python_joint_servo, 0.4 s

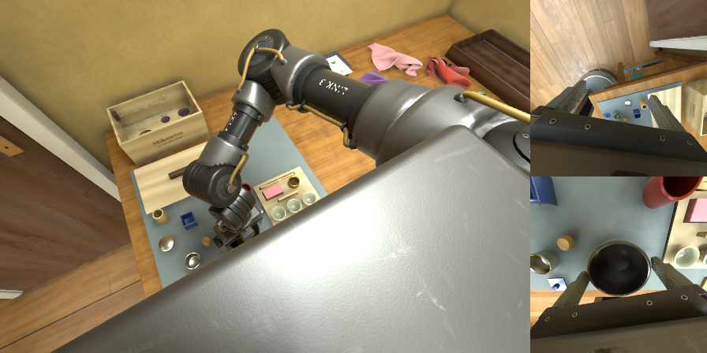R joints 75 0 -121 119 -69 -28 17, 291 -64 72, 0 0 -100, 18 -98 0, 110. L joints 125 55 -128 128 -71 10 -144, 411 371 318, 0 0 -100, 84 -54 0, 110. Torso joints 863. Base. Head -30 62. Camera 106 -32 739, 41 -23 -88, -50 -87 0
right.servo_j([1.312, 0.007, -2.108, 2.071, -1.212, -0.481, 0.300])
right.gripper.move(0.110)
left.servo_j([2.185, 0.952, -2.241, 2.234, -1.244, 0.179, -2.520])
left.gripper.move(0.110)
torso.move(0.863)
base.move(0.000, 0.000, 0.000)
head.move(-0.522, 1.082)

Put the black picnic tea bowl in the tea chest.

right.servo_j([1.303, 0.011, -2.112, 2.059, -1.205, -0.488, 0.283])
